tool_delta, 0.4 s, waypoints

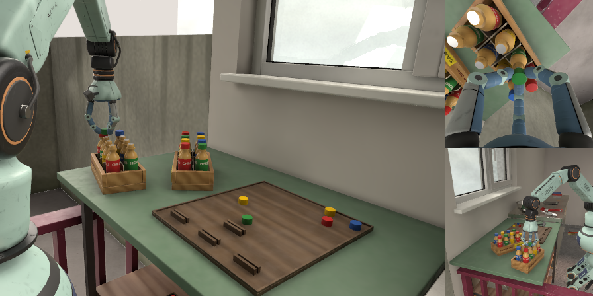R -343 227 997, 0 100 2, -79 -1 61, 20, tips 0 -18 146, 17 9 146, -14 8 146. Base. Camera 382, 1 26 97, 100 -6 0

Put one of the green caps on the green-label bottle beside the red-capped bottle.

R499498506499499500485t500511495i485491492m515492491 B500500500
